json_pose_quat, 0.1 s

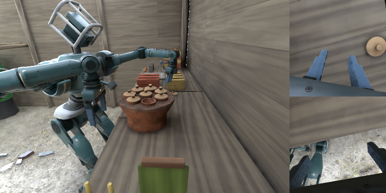R 379 -272 225, 0 0 -100, 33 -94 0, 110. L 461 433 169, -20 3 -98, 17 99 -1, 40. Base. Camera 800 -687 527, -41 83 -38, 90 43 -5
{"right": {"position": [0.379, -0.272, 0.225], "rotation": [0.002, -0.986, -0.169, -0.001], "gripper": 0.110}, "left": {"position": [0.461, 0.433, 0.169], "rotation": [0.101, -0.085, -0.991, -0.005], "gripper": 0.040}, "base": [0.000, 0.000, 0.000]}

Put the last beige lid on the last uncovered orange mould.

{"left": {"position": [0.467, 0.482, 0.146], "rotation": [0.099, -0.085, -0.991, -0.008]}}
